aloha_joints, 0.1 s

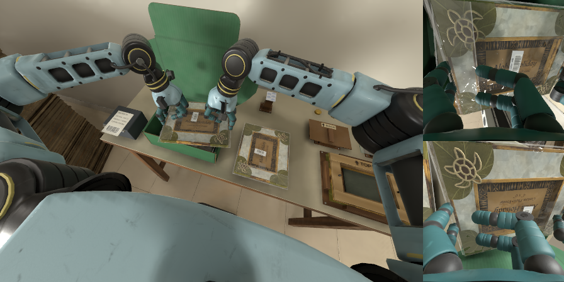R joints 91 6 -88 85 97 -78 -25, 419 114 148, -6 26 -96, -22 94 26, 32, tips 19 -66 129, 19 -17 103, -19 -17 103, -19 -66 128. L joints 101 76 -99 126 -79 76 -28, 394 223 149, 6 -27 -96, 22 -94 28, 37, tips 19 -16 115, 19 -69 127, -19 -69 127, -19 -17 103. Torso joints 677. Base. Camera 117 23 540, 48 15 -87, 31 -95 0
[1.767, 1.330, -1.723, 2.205, -1.377, 1.328, -0.490, 0.33, 0.019, -0.016, 0.115, 0.019, -0.069, 0.127, -0.019, -0.069, 0.127, -0.019, -0.017, 0.103, 1.589, 0.107, -1.540, 1.490, 1.695, -1.361, -0.428, 0.29, 0.019, -0.066, 0.129, 0.019, -0.017, 0.103, -0.019, -0.017, 0.103, -0.019, -0.066, 0.128, 0.677, 0.000, 0.000, 0.000]

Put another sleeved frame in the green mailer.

[1.752, 1.299, -1.713, 1.992, -1.305, 1.396, -0.865, 0.19, 0.019, -0.016, 0.115, 0.019, -0.058, 0.131, -0.019, -0.058, 0.131, -0.019, -0.018, 0.103, 1.616, -0.030, -1.564, 1.345, 1.674, -1.311, -0.237, 0.15, 0.019, -0.058, 0.131, 0.019, -0.017, 0.103, -0.019, -0.017, 0.103, -0.019, -0.057, 0.131, 0.675, 0.000, 0.000, 0.000]
